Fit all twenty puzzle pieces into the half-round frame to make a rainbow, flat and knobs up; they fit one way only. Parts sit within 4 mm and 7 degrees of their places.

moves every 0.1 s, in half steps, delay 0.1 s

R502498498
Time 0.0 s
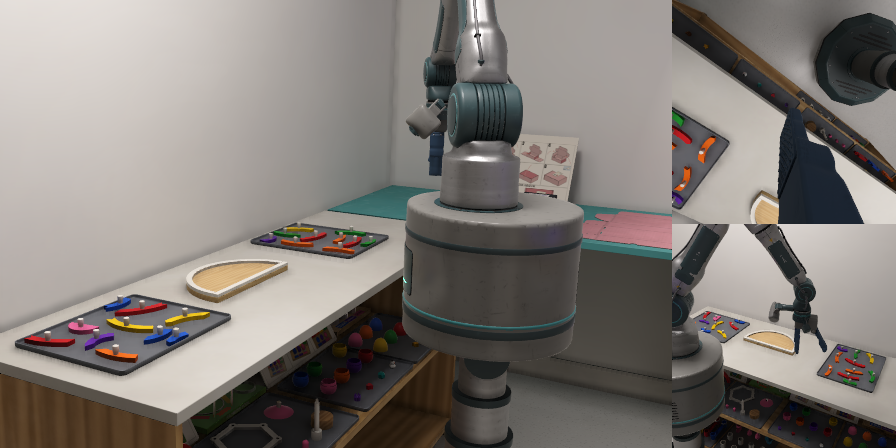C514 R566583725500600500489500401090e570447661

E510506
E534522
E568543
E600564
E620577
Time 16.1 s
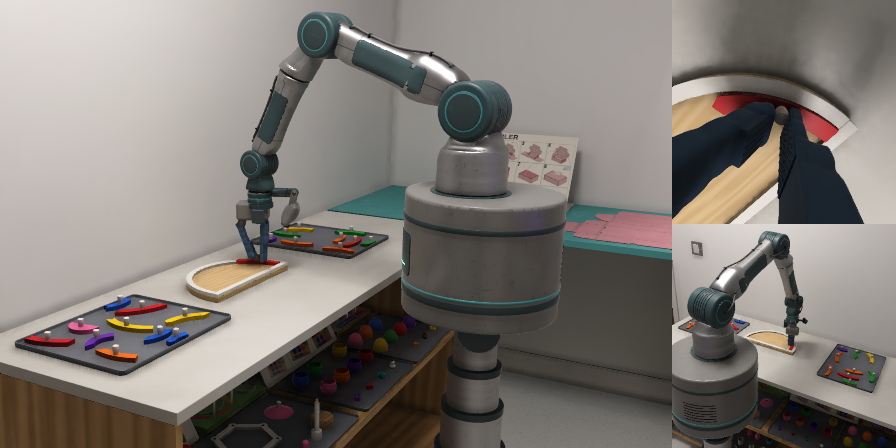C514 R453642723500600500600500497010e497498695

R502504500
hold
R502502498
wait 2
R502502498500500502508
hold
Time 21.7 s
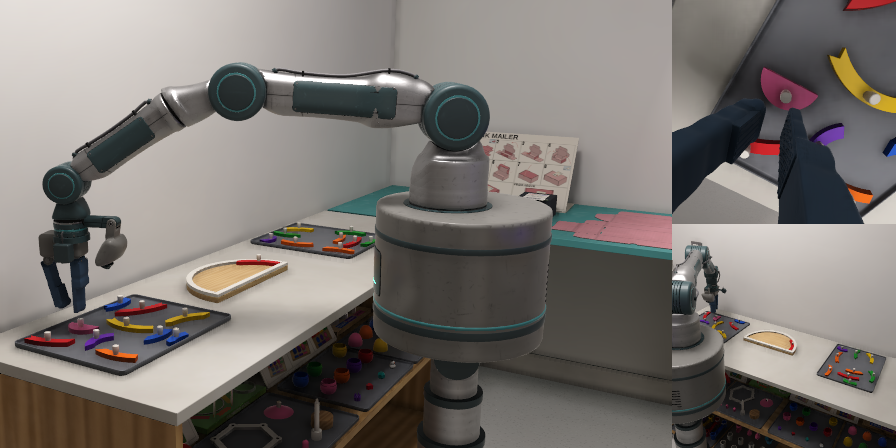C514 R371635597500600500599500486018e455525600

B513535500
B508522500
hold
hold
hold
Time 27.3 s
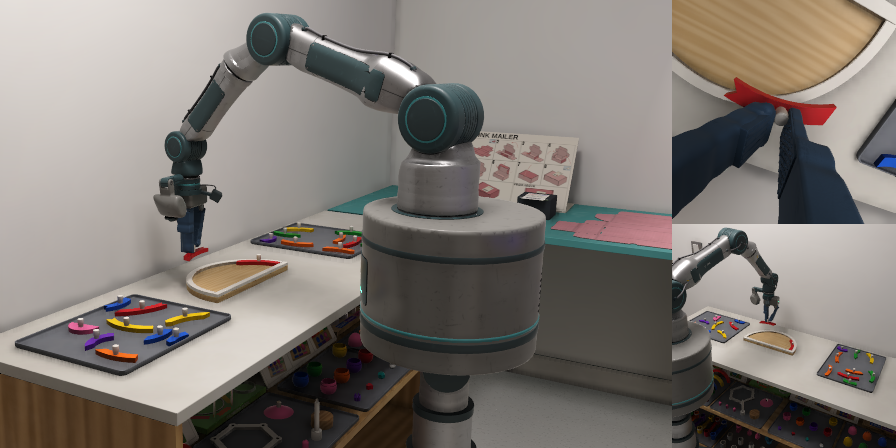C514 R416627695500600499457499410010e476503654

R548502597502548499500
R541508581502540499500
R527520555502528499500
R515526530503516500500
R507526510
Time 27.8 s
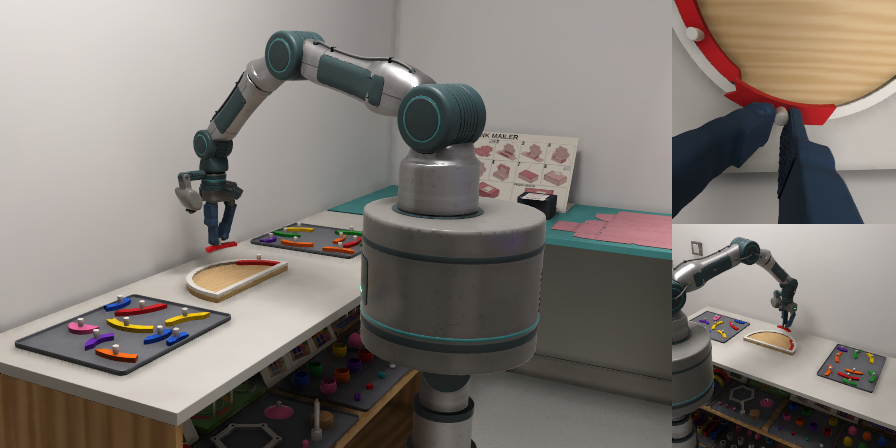C514 R426631717500600499427500431010e481512664

R503520500
R503510497500500500500
hold
hold
hold
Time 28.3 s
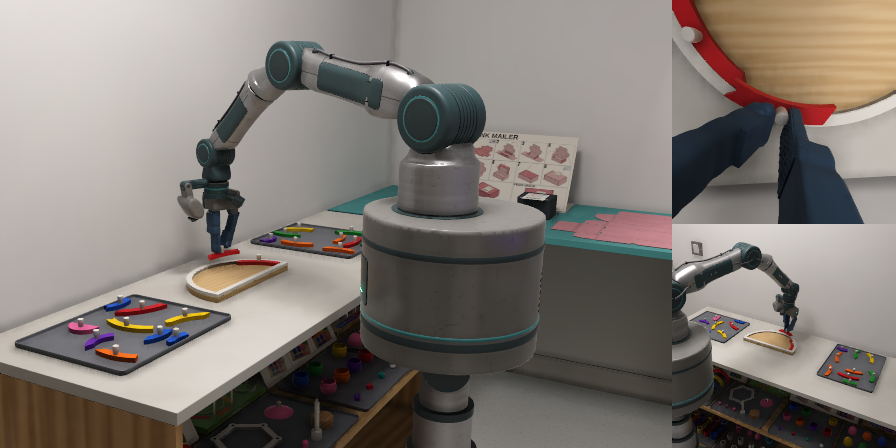C514 R426635718500600500426500432010e481514664

hold
hold
R500498494
hold
R500496494
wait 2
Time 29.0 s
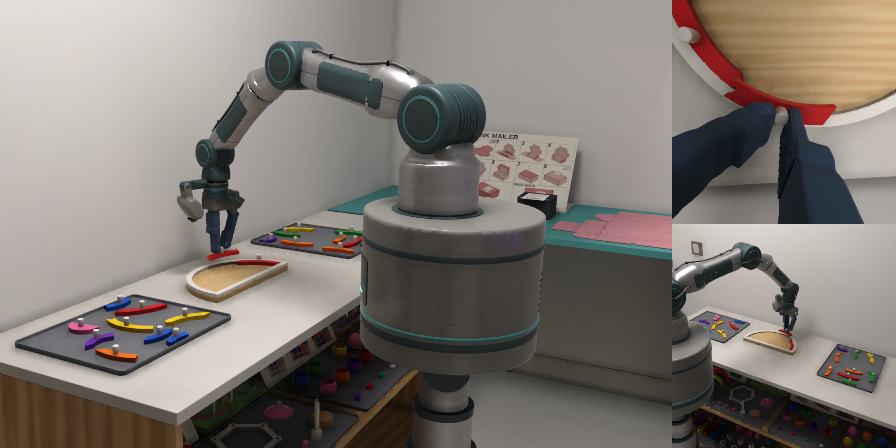C514 R426635717500600500427500432010e481514664

R500500497
R498504496501498501500
R498508496
R501512496
R501514499
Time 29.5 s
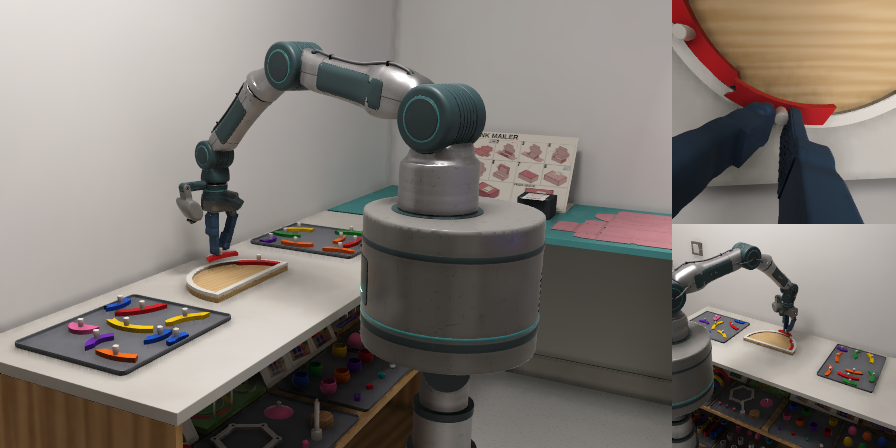C514 R425636717500600500427500432010e480515664

R501514499
R501510499
R501508499
R503508500500502500500
R506506503500506500500
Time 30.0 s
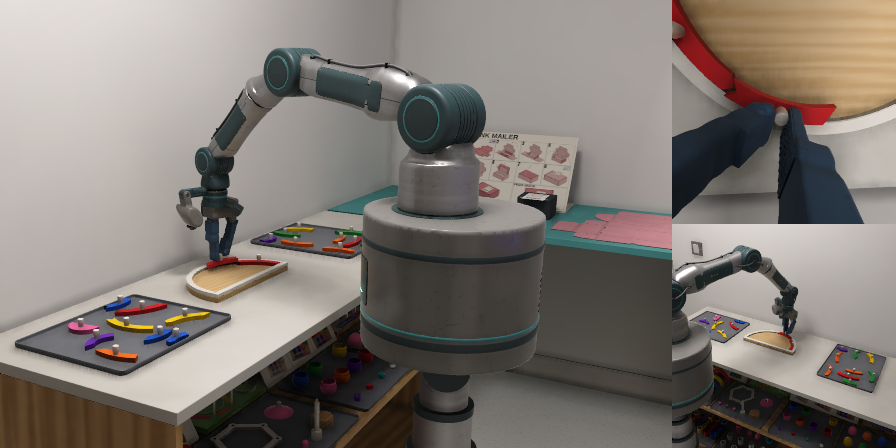C514 R425640717500600500427500432010e480519664

R506504503
R503502503
R503504500
R501504499
hold
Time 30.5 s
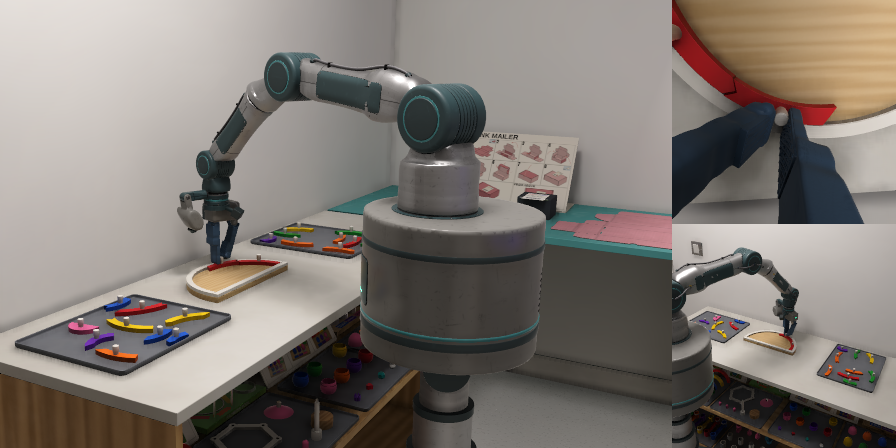C514 R426642718500600500425500433010e480520665

hold
R503502497500502500508
hold
hold
hold
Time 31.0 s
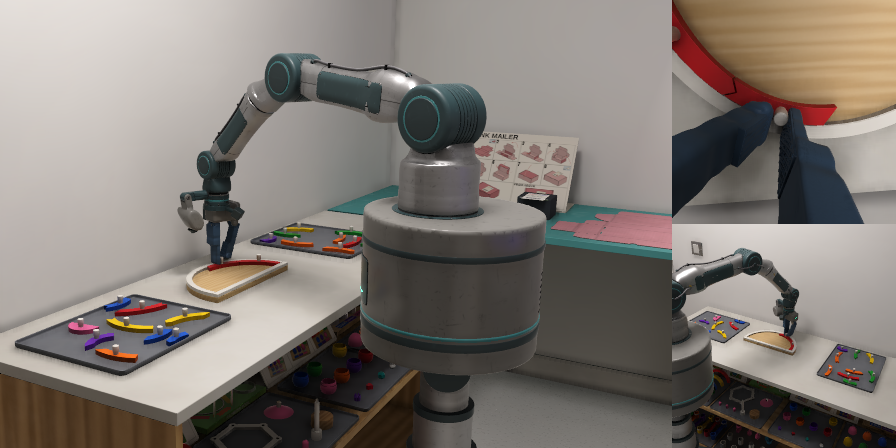C514 R426642718500600499425499434018e480521665

R501500498
R500494497
R501484496
R501462496
R499444492
R489442464
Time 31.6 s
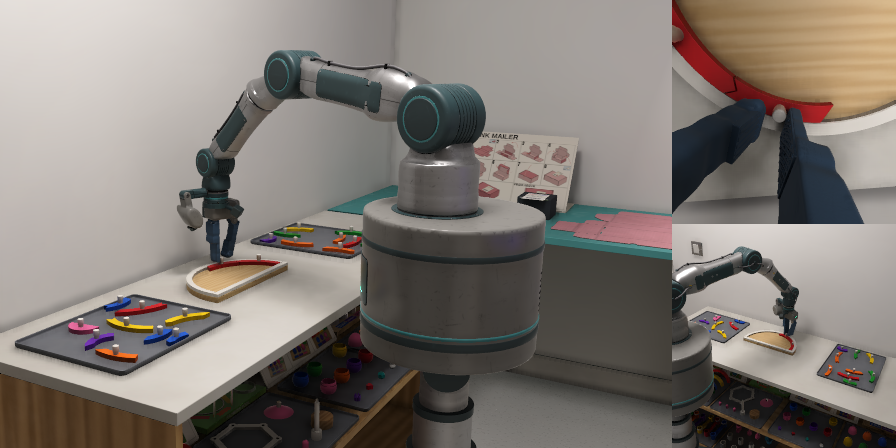C514 R425638718500600500425500434018e481515664

R477450432
R465466406
R462482392
R460494385
R458496384500502500500
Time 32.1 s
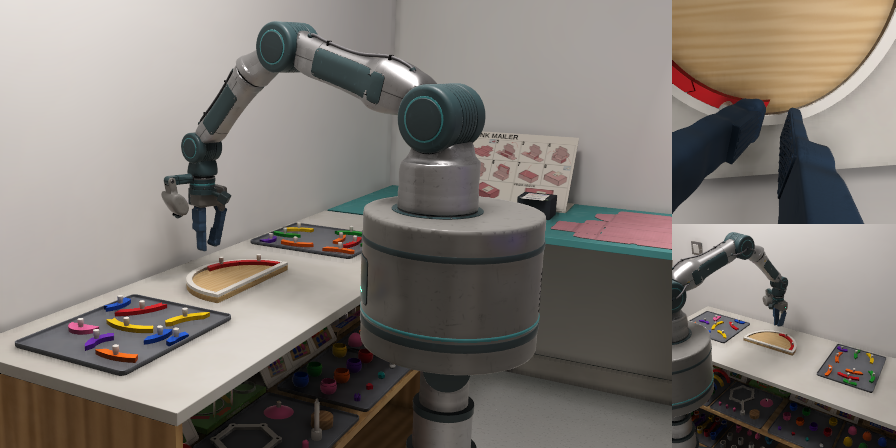C514 R416629694500600500425500434018e474502651

R460496382
R459496382500502500500
R460496384
R460498384
R460498387
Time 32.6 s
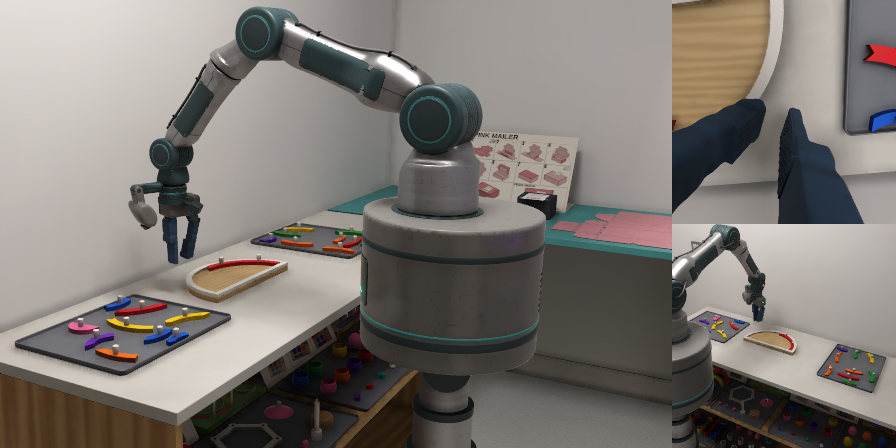C514 R406629666500600501424500435018e466497634

R461500388497502500500
R463502395
R466508406
R475518430
R486528454500500500500
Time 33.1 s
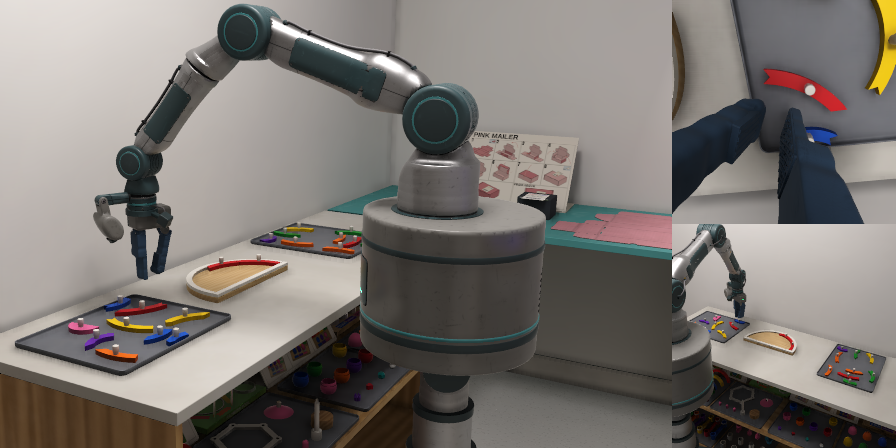C514 R396631640500600500423500436018e460500620

R495530478
R499522492
R503510500
hold
hold
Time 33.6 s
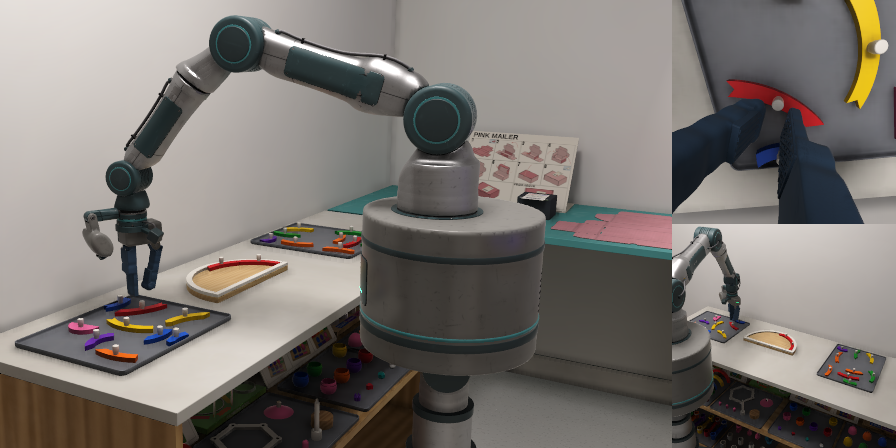C514 R395637635500600500423500436018e458504619

hold
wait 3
R502498501
hold
hold
hold
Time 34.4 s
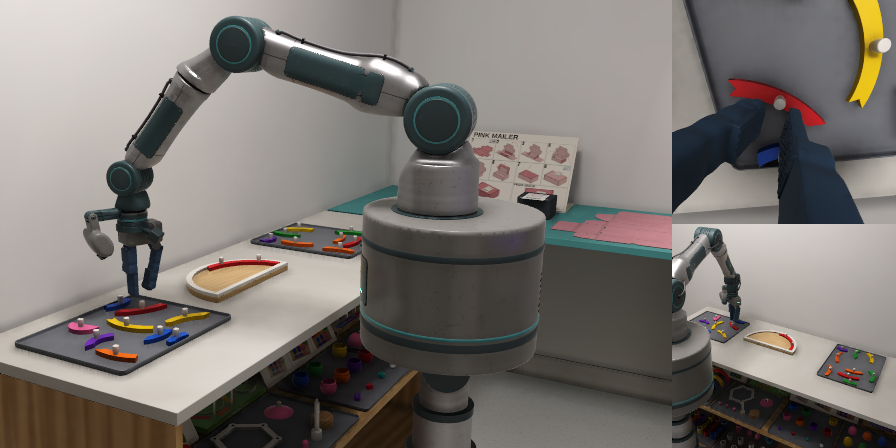C514 R395637636500600500423500436018e458504619

R503510497
R504522498
R503530500
R503528500
R501522498
R501514498
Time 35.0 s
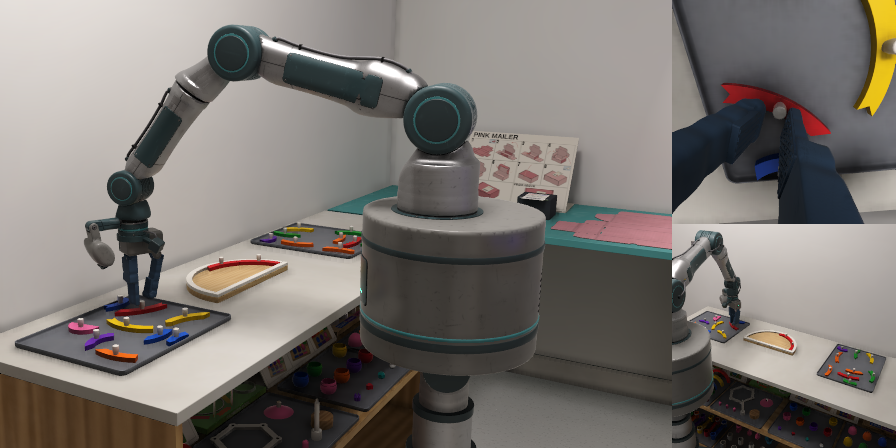C514 R395643636501600500423500436018e457509620

hold
hold
hold
R501500498502500501491
hold
R503500500500500500500
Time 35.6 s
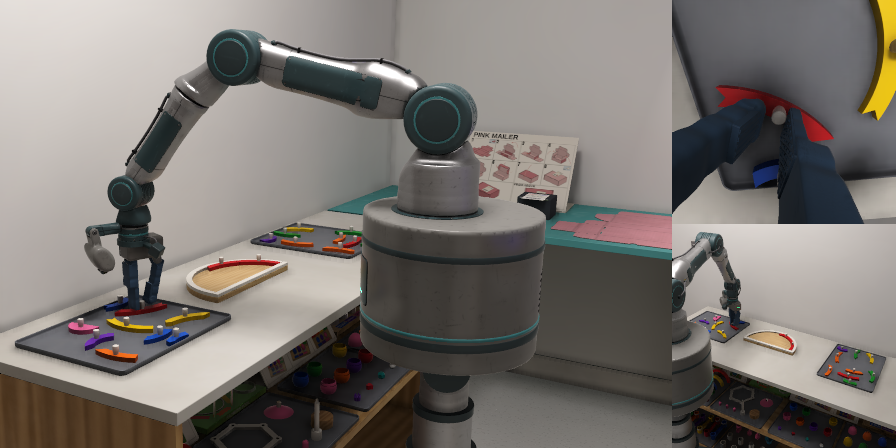C514 R395645636500600500423500436011e457510619

R503500500
R503492500
R503482500500500500497
R501466498
R501454498
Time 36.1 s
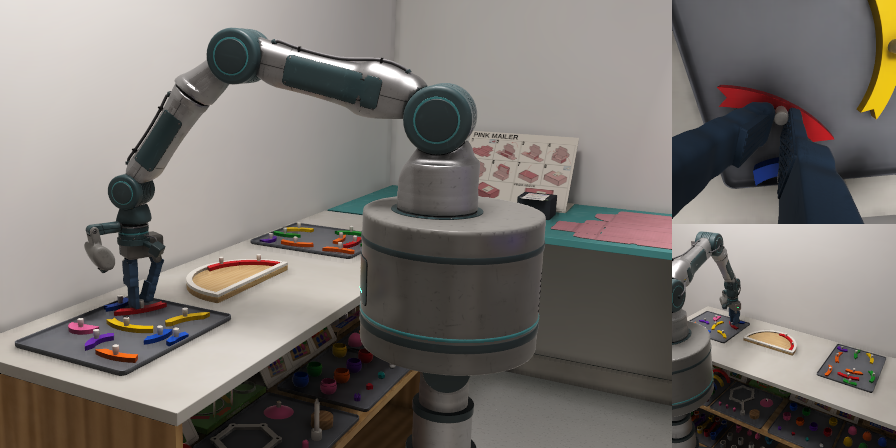C514 R395642636500600500423500436010e457507619

R501454498
R503466500
R501480498
R501490498
hold
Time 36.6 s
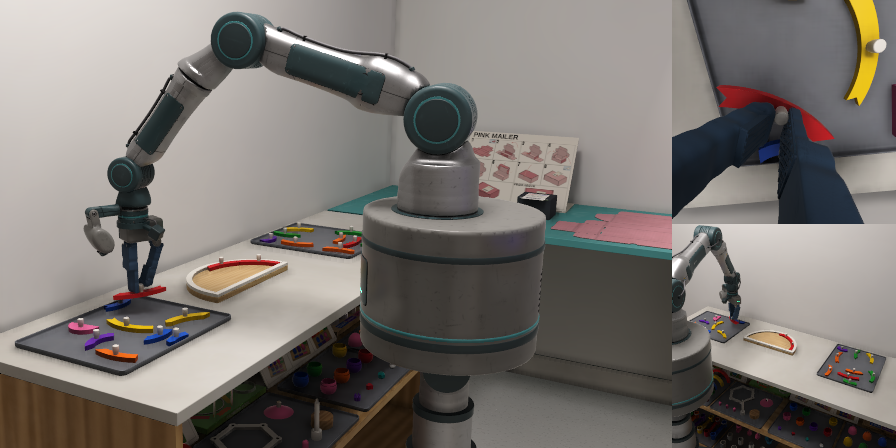C514 R395635636500600500423500436010e459502619

hold
hold
R505484504500506500500
R508470512500514500500
R516462534500536500500
R526466555500558500500
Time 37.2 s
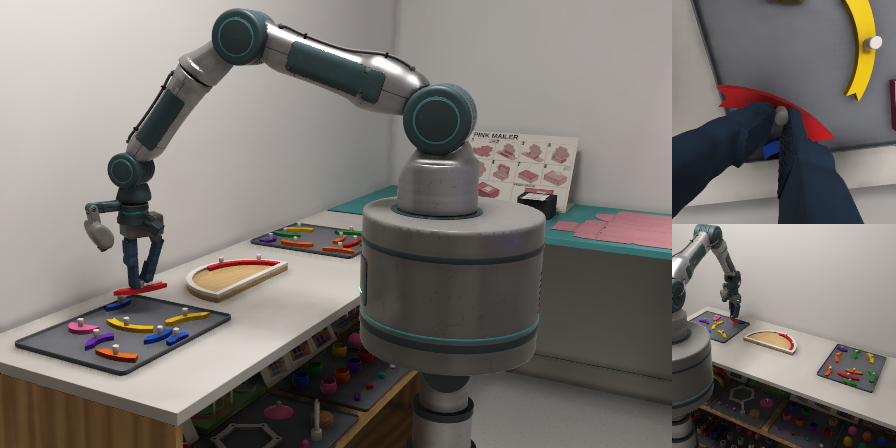C514 R396631638500600500419500442010e461498621

R531474577500578500500
R537484589500590500500
R543492594501596498500
R543496594502600498500
R544496594502602500500
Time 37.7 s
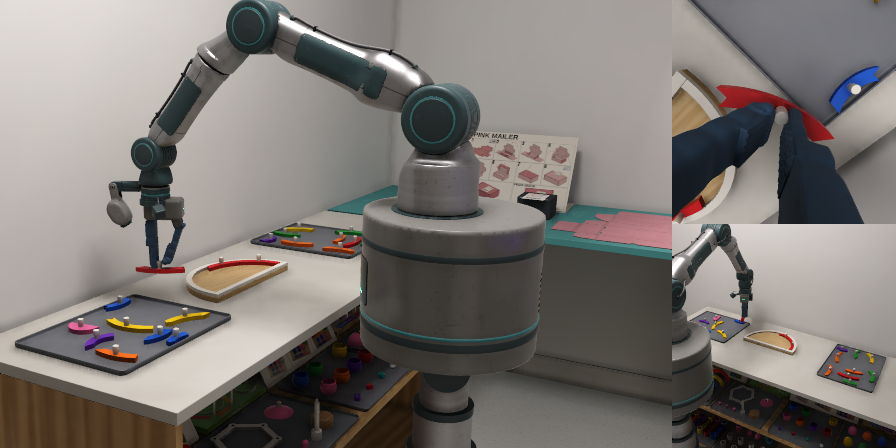C514 R406627662500600500403500524010e467495634

R544498594502602500500
R543496597502600499500
R541498596502600499500
R537500588501594499500
R533506577501582498500
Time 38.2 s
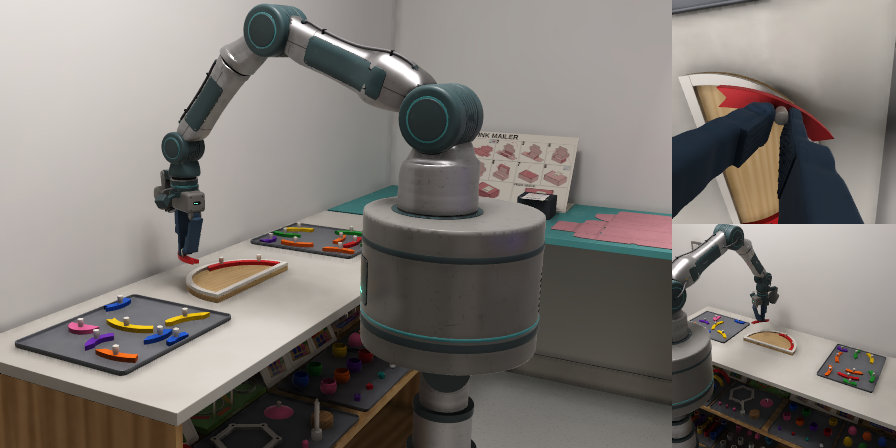C514 R415627685500600499453500588010e474498648

R524516559502562501500
R518528540502544501500
R509536518502522500500
R504538504
R502532498502500500500
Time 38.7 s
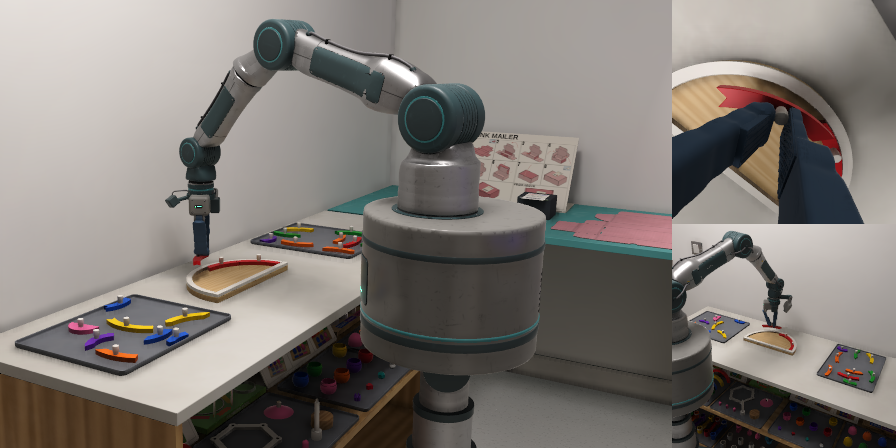C514 R420635697500600500493500600010e475506654

R502522498
R502510498
hold
hold
hold
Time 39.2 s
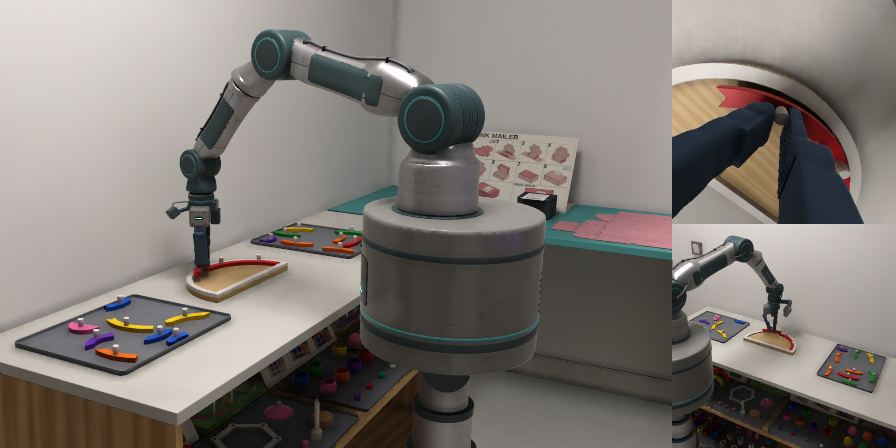C514 R420639697500600500493500600010e475508655

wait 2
R500498496
R500500496
R500504496
R502508498500502500500
R502508502500504500500
R500506504500504500500
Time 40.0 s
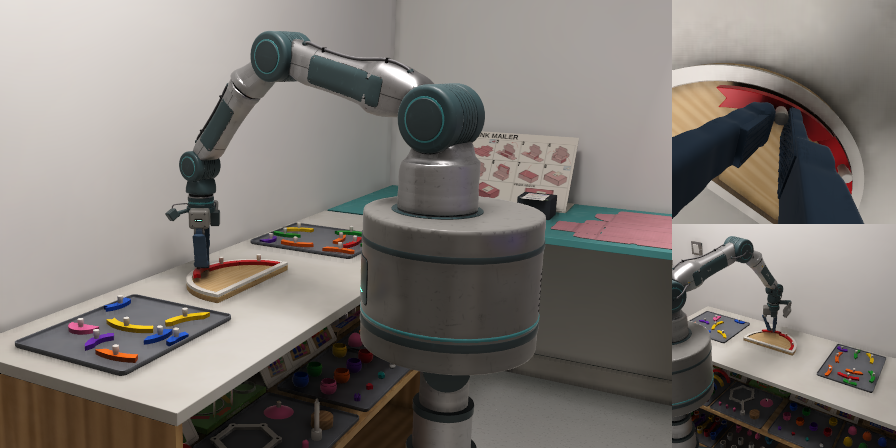C514 R420641697500600500495500600010e474510655

R500502504
R500502500500502500500
R502504498
R502504498
R502502498
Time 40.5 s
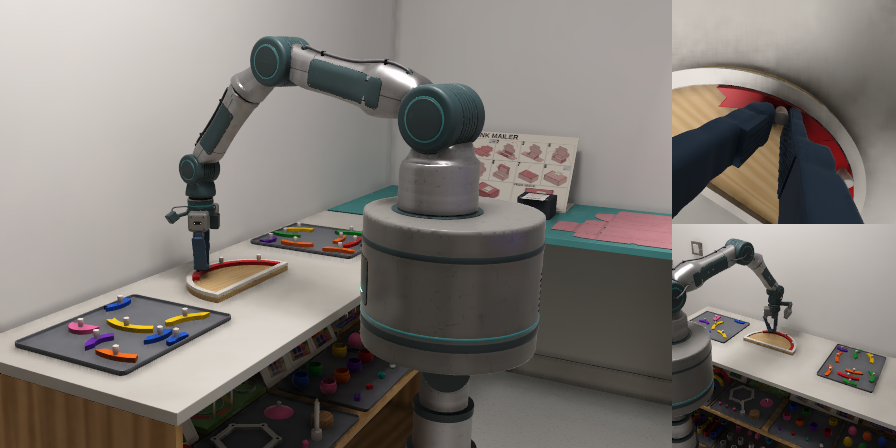C514 R419642698500600500496500600010e474512655

hold
hold
R502500498500500502507
hold
hold
hold
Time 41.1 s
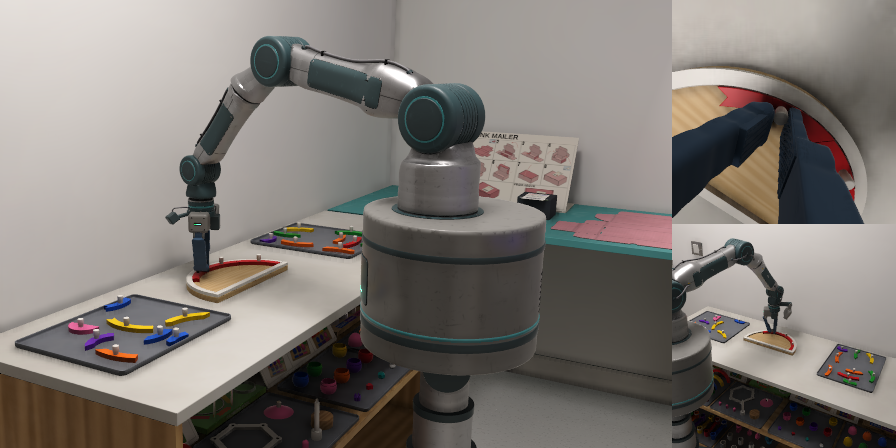C514 R419642698499600500496500600017e474512655

R502496498
R502488500
R504470500
R504448500500498500500
R520438511500480500500
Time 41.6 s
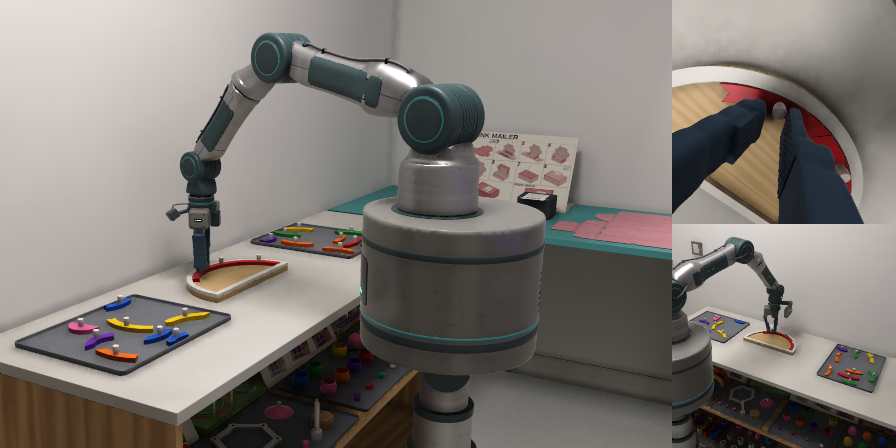C514 R420635699499600500494500600017e475508655

R551444530500450500500
R578462548500424500500
R594480559500408500500
R599492561500400500500
R600498562500398500500
